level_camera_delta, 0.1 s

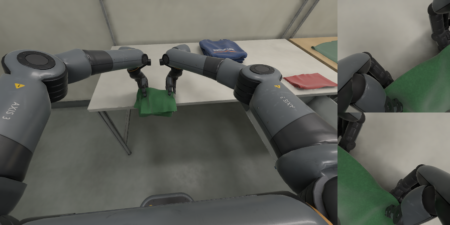R 5 504 534, -5 81 -59, -22 57 79, 1, tips 19 43 122, 25 60 125, 6 60 127, -13 50 121. L -130 503 525, 16 81 -56, -4 -57 -82, 5, tips 14 -32 124, 24 -52 125, 6 -54 126, -13 -47 120. Base. Head -5 52. Camera 1364, 0 79 61, 100 0 0

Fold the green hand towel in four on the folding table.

R501500500500500500499t504534479i498474487m500482491r500500500 L499500500500500500495t506468487i499516493m500508495r500496500 B500500500
